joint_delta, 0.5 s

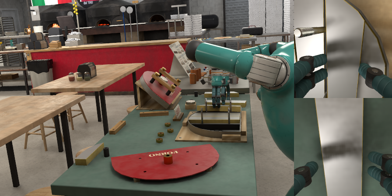R joints 90 73 -70 98 -90 83 -63, 522 -286 24, 0 0 -100, 32 -95 0, 71, tips 0 -45 145, 12 43 147, -12 43 147. L joints 124 24 -93 84 -73 84 17, 439 -56 65, -5 16 -99, 42 -89 -16, 42, tips 0 30 145, 12 -29 147, -12 -29 147. Torso joints 420. Base. Camera -445 1451 522, 65 -72 -22, -75 -65 -8

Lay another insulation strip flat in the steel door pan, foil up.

R500500500500500500500501t500500500i500500500m500500500 L491499505486503496485486t500488497i500509498m500509498 B500500500
